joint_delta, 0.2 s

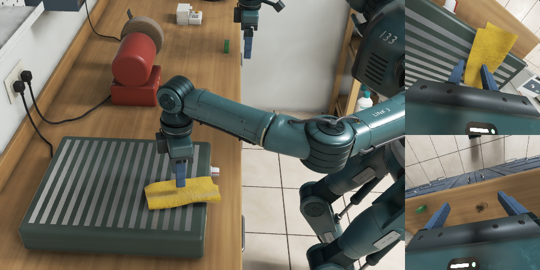R joints 101 51 -89 109 -80 97 -122, 429 -217 171, 0 0 -100, 0 100 0, 110. L joints 91 38 -86 64 -94 95 -139, 585 302 112, 0 5 -100, -27 96 4, 39. Torso joints 381. Camera 487 1044 818, 5 -78 -62, -100 -6 0

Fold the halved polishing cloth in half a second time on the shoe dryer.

L484499496498495481473500
